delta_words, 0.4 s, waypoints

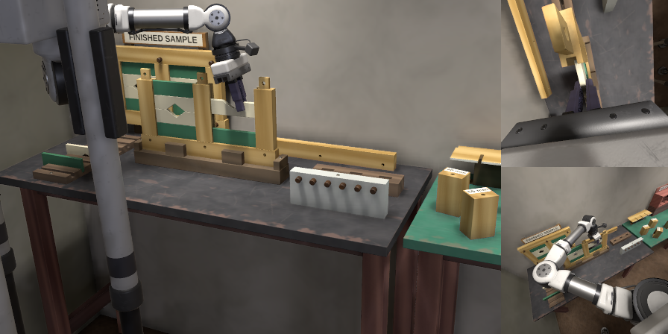R -42 441 1531, 22 97 -10, -44 1 -90, 8. Base. Camera 630, -2 37 93, 100 4 0

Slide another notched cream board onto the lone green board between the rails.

R left 1 down 42 close 8 B500500500
